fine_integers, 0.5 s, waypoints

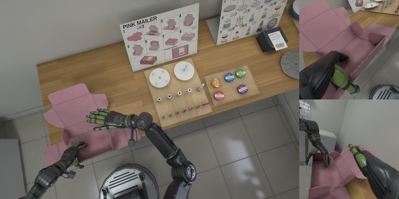R 515 -155 150, -4 54 -84, 62 67 41, 30, tips 57 103 74, 27 143 96, 5 153 102, -18 145 97, -40 123 85. L 434 30 29, -23 -25 -94, -91 39 12, 96, tips 16 9 122, 21 -106 124, 4 -107 125, -12 -107 121, -28 -104 102. Base. Camera 381 -335 1050, 21 -8 -97, -35 -94 0
51485,-15504,14965,-9107,-26713,-7670,2987,5733,10345,7411,2691,14345,9635,477,15320,10166,-1803,14452,9743,-3985,12265,8525,43394,3037,2903,15616,-23279,1085,9600,1565,862,12227,2099,-10568,12422,415,-10664,12514,-1246,-10720,12147,-2790,-10424,10228,0,0,0

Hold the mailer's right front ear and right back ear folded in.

53384,-11996,5288,-5384,-25856,-9919,2961,5528,10371,7417,2687,14346,9631,483,15321,10163,-1744,14508,9821,-3996,12276,8511,43325,3348,1819,15603,-22934,620,9600,1514,843,12230,2092,-10569,12439,378,-10666,12523,-1757,-10585,12181,-2790,-10484,10221,-6,4,-1
